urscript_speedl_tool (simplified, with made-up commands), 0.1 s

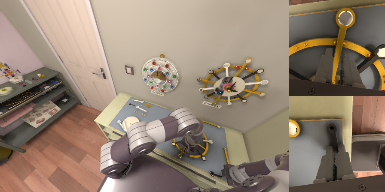R 491 787 67, 3 100 1, -29 2 -96, 9. L 292 768 229, 0 100 0, -74 0 67, 19. Base. Camera 1610, 0 71 71, 100 0 0

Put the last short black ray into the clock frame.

right: speedl(in_tool([0.000, 0.000, 0.000, 0.00, 0.00, 0.00]), a=5)
right: rq_move(255)
left: speedl(in_tool([0.000, 0.000, 0.000, 0.00, 0.00, 0.00]), a=5)
left: rq_move(205)
set_base([0.000, 0.000, 0.00])
